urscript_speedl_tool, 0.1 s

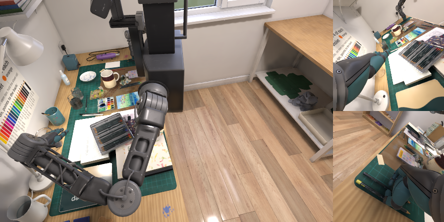R -314 924 1457, -3 99 14, 20 15 -97, 6, tips 17 32 107, 18 62 108, 6 43 74, -10 40 66. L -490 687 405, 1 100 0, 34 0 -94, 30, tips 56 -104 74, 27 -143 97, 4 -154 102, -18 -145 98. Base. Camera 1678, -3 75 67, 100 5 0

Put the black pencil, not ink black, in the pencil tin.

speedl(in_tool([-0.001, 0.004, 0.016, 0.00, 0.00, 0.00]), a=5) # right
rq_move(240) # right
set_thumb([0.000, 0.000, 0.000]) # right
set_index([0.000, 0.000, 0.000]) # right
set_middle([0.000, 0.000, 0.000]) # right
set_ring([0.000, 0.000, 0.000]) # right
speedl(in_tool([0.000, 0.000, 0.000, 0.00, 0.00, 0.00]), a=5) # left
rq_move(176) # left
set_thumb([0.000, 0.000, 0.000]) # left
set_index([0.000, 0.000, 0.000]) # left
set_middle([0.000, 0.000, 0.000]) # left
set_ring([0.000, 0.000, 0.000]) # left
set_base([0.000, 0.000, 0.00])
